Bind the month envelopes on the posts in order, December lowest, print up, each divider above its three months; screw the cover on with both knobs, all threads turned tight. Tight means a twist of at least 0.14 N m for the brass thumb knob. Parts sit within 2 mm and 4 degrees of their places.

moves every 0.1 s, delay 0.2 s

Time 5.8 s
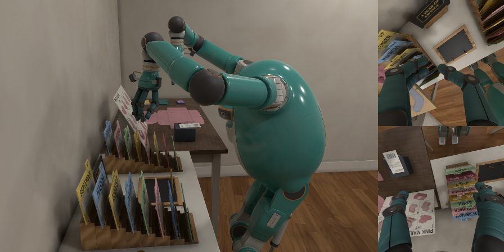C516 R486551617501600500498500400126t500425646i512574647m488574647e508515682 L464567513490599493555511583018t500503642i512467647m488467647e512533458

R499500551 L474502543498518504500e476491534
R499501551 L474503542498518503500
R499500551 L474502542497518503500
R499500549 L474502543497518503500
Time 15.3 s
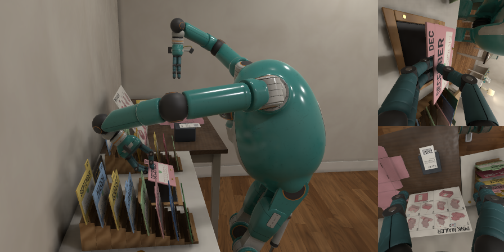C516 R485551665500600501498501400126t500425646i512574647m488574647e539521707 L466619525570571508570429509000t500499642i512486650m488486650e489554489

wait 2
L500507500
L500515500
L500522500
L500524500
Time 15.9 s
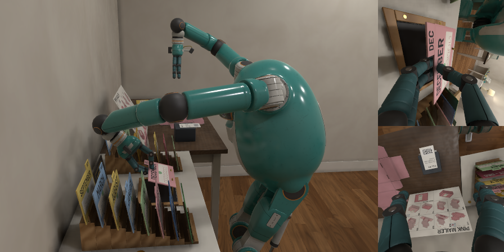C516 R485551665500600501498501400126t500425646i512574647m488574647e539521707 L466620525570571508570429509000t500499642i512486650m488486650e489555489

L500521500
L499516500
L500509500
L500503500
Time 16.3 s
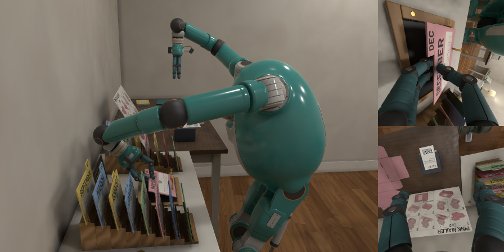C516 R485551665500600501498501400126t500425646i512574647m488574647e539521707 L466630525570571508570429509000t500499642i512486650m488486650e489561492

hold
hold
Lt500506500i500488500m500488500
Lt500509500i500489500m500489500
Lt500512501i500490499m500490499
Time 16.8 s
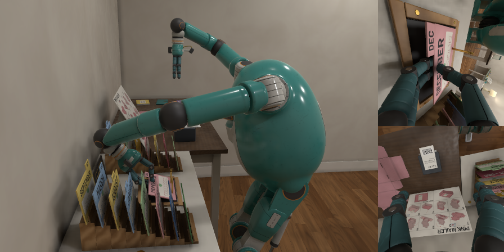C516 R485551665500600501498501400126t500425646i512574647m488574647e539521707 L466632525570571508570429509000t500499642i512486650m488486650e489562493

Lt500505501i500487500m500487500
Lt500497500i500491500m500491500
Lt500494500i500494501m500494501
Li500499501m500499501
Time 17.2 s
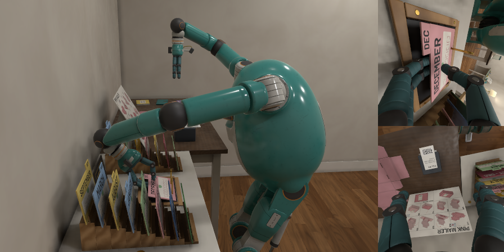C516 R485551665500600501498501400126t500425646i512574647m488574647e539521707 L466632525570571508570429509019t500508642i512472649m488472649e489562493

Lt500497500
hold
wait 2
L491495500500500502500
L483489501499500505500
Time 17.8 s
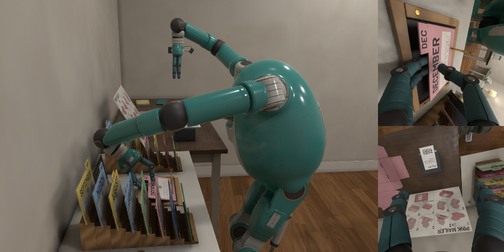C516 R485551665500600501498501400126t500425646i512574647m488574647e539521707 L466632525570571508570429509016t500502642i512469650m488469650e489562493

L484479509499500510500
L491472518498500514500i500499498m500499498
L496467523498500517500i500499497m500499497e503462483
L499466525498500518500i500498497m500498497
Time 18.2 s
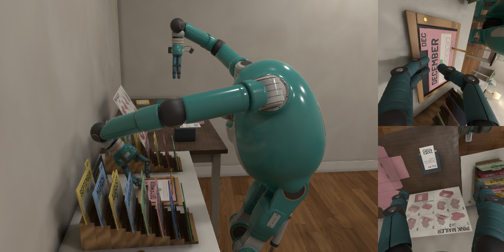C516 R485551665501600501498501400126t500425646i512574647m488574647e539521707 L461628526564576507576435510015t500502642i512469650m488469650e488558493

L500466525498500518500
L500466525499500517500
L499467526499500517500
L499469527498500518500
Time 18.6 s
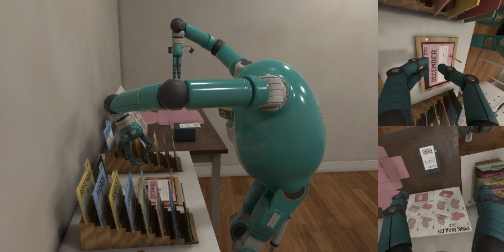C516 R485551665500600501498501400126t500425646i512574647m488574647e539521707 L459613537542591504590458511016t500502642i512468647m488468647e490543487

L499472531498500518500
L499475533498500517500
L499481536498500517500
L498488539498500517500e497482523
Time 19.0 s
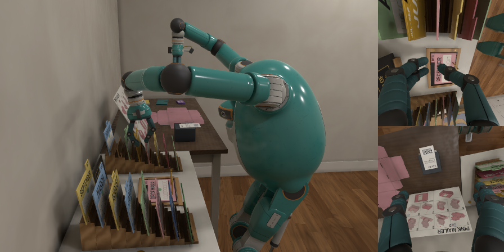C516 R485551665500600501498501400126t500425646i512574647m488574647e539521707 L458600549516599501598484512017t500502642i512467647m488467647e491531488

L498495540498500518500e496484528
L498500541499500517500
L498506541499500515500
L497510540499500513500
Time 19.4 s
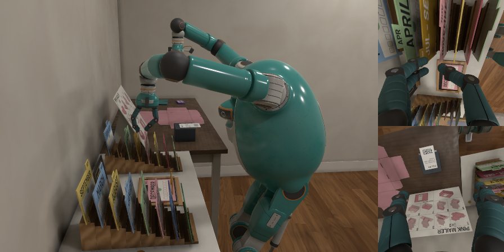C516 R485551665500600501498501400126t500425646i512574647m488574647e539521707 L456594565489599498599511512017t500502642i512467647m488467647e489523498

L497511533499500508500
L498510523
L499506511
L500502503
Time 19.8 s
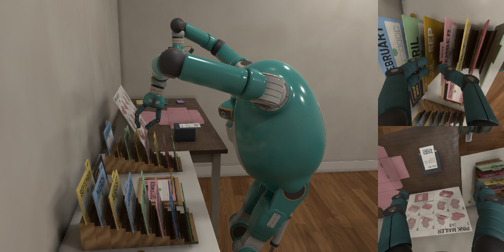C516 R485551665500600501498501400126t500425646i512574647m488574647e539521707 L454598582471596495595529511017t500502642i512467647m488467647e487524514

hold
hold
hold
L501507500
L502514499501500500500
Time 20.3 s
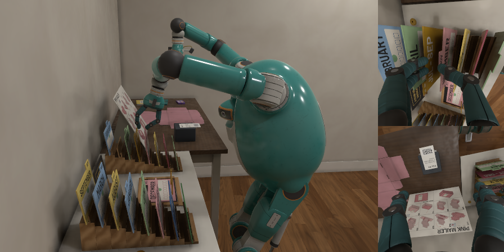C516 R485551665500600501498501400126t500425646i512574647m488574647e539521707 L454599585471596496595529511017t500502642i512467647m488467647e486525517

L503518499
L503519500
L503518500
L503515500
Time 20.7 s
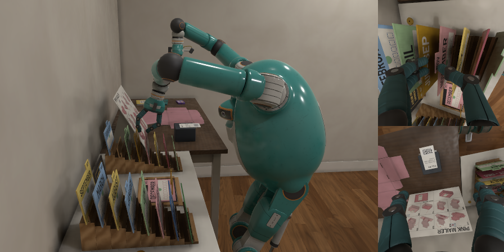C516 R485551665500600501498501400126t500425646i512574647m488574647e539521707 L455604585471596496595529511017t500502642i512467647m488467647e486528516

L501508501
hold
L500500500
hold
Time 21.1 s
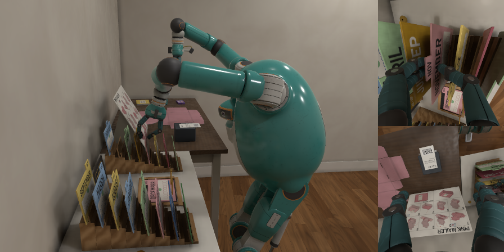C516 R485551665500600501498501400126t500425646i512574647m488574647e539521707 L456610585471596496595529511017t500502642i512467647m488467647e485531517

Lt500495497i500508500m500510500
Li500510502m500510502
Lt500496497i500510502m500510502
Li500511501m500511501
Li500513499m500513499
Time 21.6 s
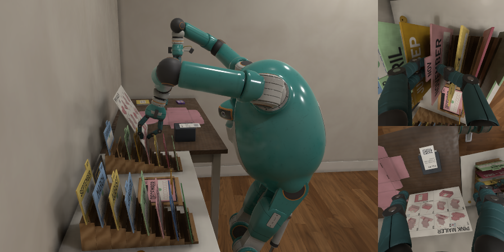C516 R485551665500600501498501400126t500425646i512574647m488574647e539521707 L456610585471596496595529511008t500499640i512473648m488474648e485531517

Li500514498m500513498
Li500513497m500515496
Li500516496m500516495
Lt500497500i500516494m500518493
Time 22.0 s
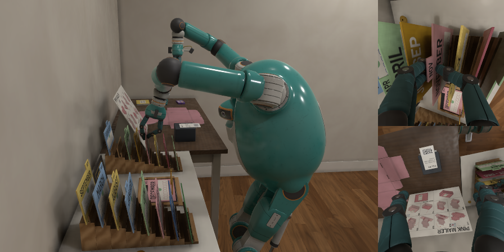C516 R485551665500600501498501400126t500425646i512574647m488574647e539521707 L456610585471596496595529511000t500498639i512484649m488484649e485531517

Lt500495500m500519492
Lt500493499
Lt500490498m500519492
hold
L500500500
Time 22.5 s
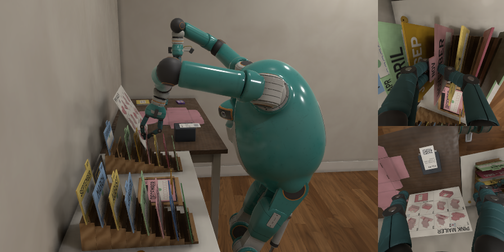C516 R485551665500600501498501400126t500425646i512574647m488574647e539521707 L456610585471596497595530511000t500500641i512488649m488488648e485531517

L499491499
L496479497
L495465489
L495458478500500499500e508475477
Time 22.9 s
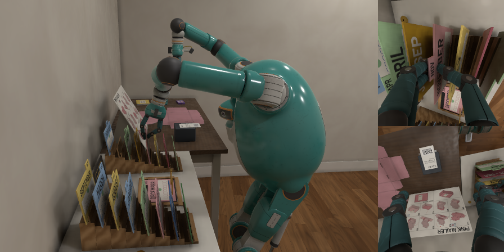C516 R485551665501600501498501400126t500425646i512574647m488574647e539521707 L455608585471596496595529511000t500499642i512486649m488487649e485530517

L495459470501501494500e509478471
L495463465501501489500
L497472460501500485500
L499480458501500483500
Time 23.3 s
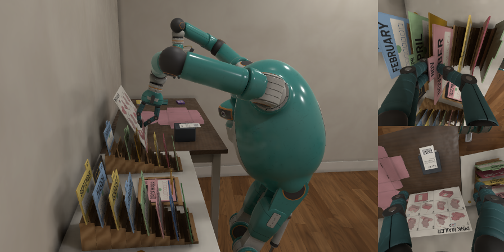C516 R485551665500600501498501400126t500425646i512574647m488574647e539521707 L453592576474597497596526511000t500499642i512486649m488487649e488521507

L501490456501500482500
L503497454501500481500
L504502453502500481500
L504505454502500481500
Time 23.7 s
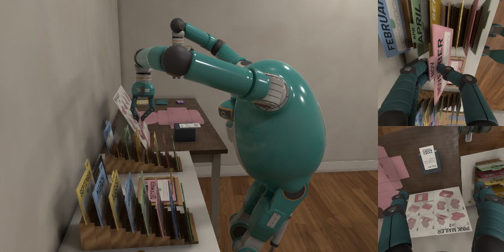C516 R485551665500600501498501400126t500425646i512574647m488574647e539521707 L454583558499600500599501511000t500499642i512486649m488487649e492521494

L504507454501500481500e504511484
L504509456501500481500e504510487
L504516458501500481500
L504526462501500481500
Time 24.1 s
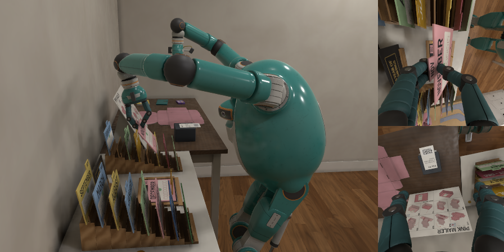C516 R485551665500600501498501400126t500425646i512574647m488574647e539521707 L457584538527596503596473511000t500499642i512486649m488487649e494526484

L502535471501500481500
L501542480502500482500
L500546488502500483500
L500546494501500485500
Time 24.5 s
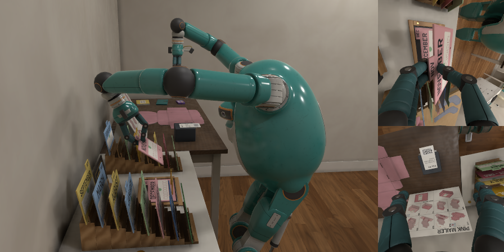C516 R485551665500600501498501400126t500425646i512574647m488574647e539521707 L459594522553584506584446510000t500499642i512486649m488487649e493536482

L500538497500500490500
L500528498
L500514499
hold
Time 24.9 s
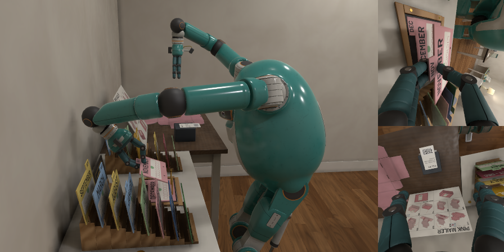C516 R485551665500600501498501400126t500425646i512574647m488574647e539521707 L460613518571570508570429509000t500499642i512486649m488487649e488552492

L500500500
hold
hold
hold
L503495504501501499500
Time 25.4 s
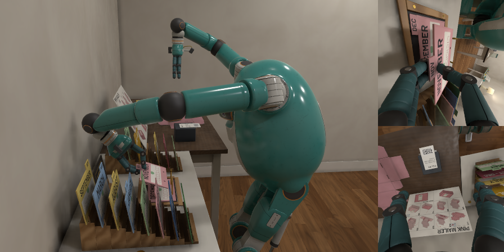C516 R485551665500600501498501400126t500425646i512574647m488574647e539521707 L460616518571570508570429509000t500499642i512486649m488487649e488555493

L507491508501501498500
L510493511501500497500
L512498512501500498500
L511501510501500499500
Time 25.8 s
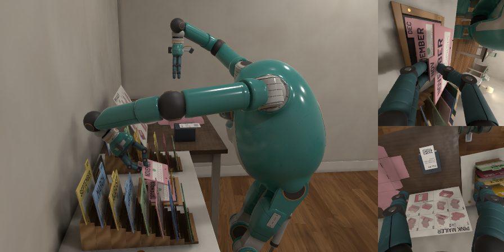C516 R485551665500600501498501400126t500425646i512574647m488574647e539521707 L462614520572569508569428508000t500499642i512486649m488487649e488554492

L508502508501500499500
L504504504
L501506502
L500507500
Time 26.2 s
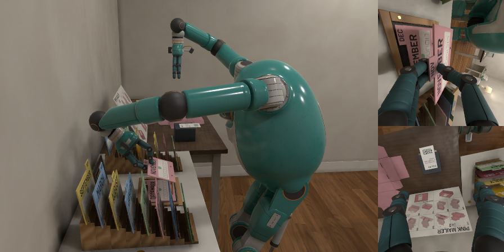C516 R485551665500600501498501400126t500425646i512574647m488574647e539521707 L466614524573568509567426506000t500499642i512486649m488487649e489553490

L500508500
L499508500
L499508500e499501504
L500505500
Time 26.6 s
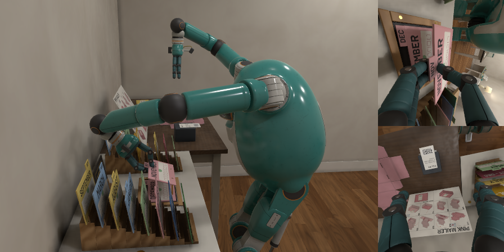C516 R485551665500600501498501400126t500425646i512574647m488574647e539521707 L466618525573567509567426507000t500499642i512486649m488487649e489555490

hold
hold
hold
hold
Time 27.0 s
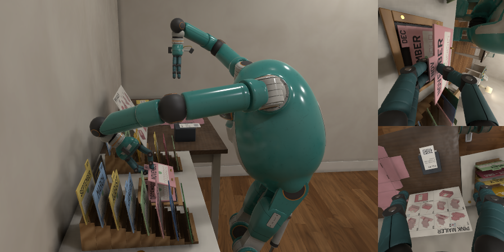C516 R485551665500600501498501400126t500425646i512574647m488574647e539521707 L466619525573567509567426507000t500499642i512486649m488487649e488556491

L500507500
L500514500
L500520500
L499522500
L500520500
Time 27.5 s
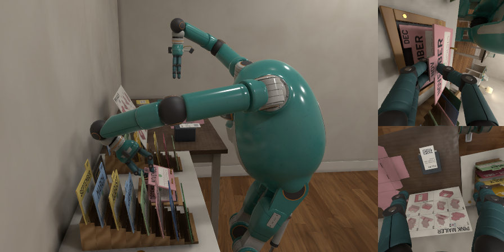C516 R485551665500600501498501400126t500425646i512574647m488574647e539521707 L466623524573567509567426506000t500499642i512486649m488487649e488558492

L500515500
L500509500
hold
hold
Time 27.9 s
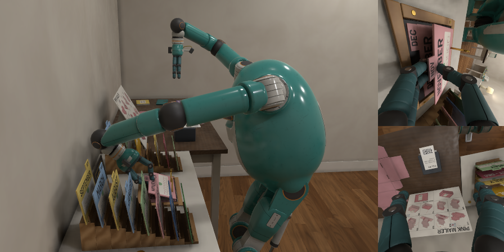C516 R485551665500600501498501400126t500425646i512574647m488574647e539521707 L466631524573567509567426507000t500499642i512486649m488487649e488563495

hold
Lt500505499i500488500m500488500
Lt500508498i500489499m500489499
Lt500510499
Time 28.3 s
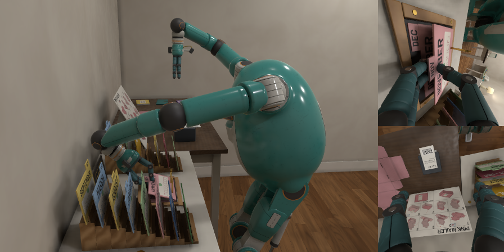C516 R485551665500600501498501400126t500425646i512574647m488574647e539521707 L466631524573567509567426506000t500499642i512486649m488487649e488563496

Lt500504500i500487500m500487500
Lt500498501i500491501m500490501
Lt500495501i500494501m500494501
Li500499501m500499501
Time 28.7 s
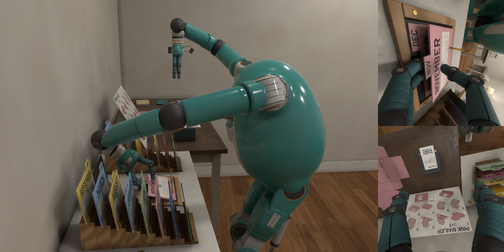C516 R485551665500600501498501400126t500425646i512574647m488574647e539521707 L466631524573567509567426507017t500507641i512472649m488473649e488563495

hold
hold
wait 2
L491495498500500503500
L484489495499500507500
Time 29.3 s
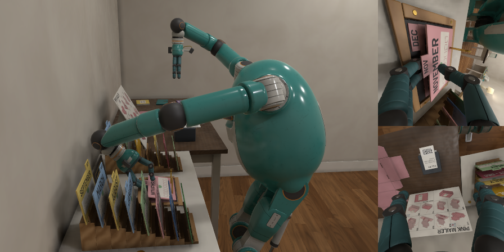C516 R485551665500600501498501400126t500425646i512574647m488574647e539521707 L466631524573567509567426506016t500502642i512469650m488469650e488563495

L489480488498500512500
L498474479498500515500
L505469473498499517500
L509468471498499518500i500499499m500499499
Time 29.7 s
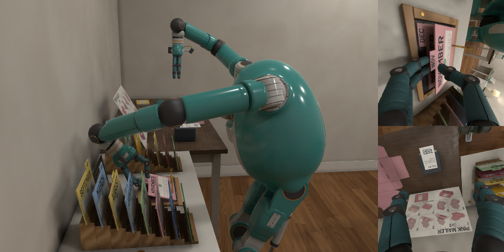C516 R485551665501600501498501400126t500425646i512574647m488574647e539521707 L462627522566575508574433507016t500502642i512469650m488469650e488558492

L510467472498500518500i500499498m500498498e532461453
L510467472498500518500i500499497m500498497e535464459
L511469471498500518500i500499498
L511471469498500518500
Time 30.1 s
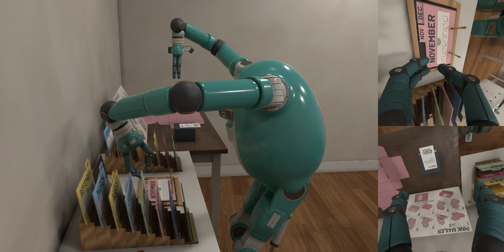C516 R485551665500600501498501400126t500425646i512574647m488574647e539521707 L464613510544590505589456510016t500502642i512469649m488469649e500541469

L512475467498500517500
L512479464498500517500
L512485462498500518500
L513491460498499518500
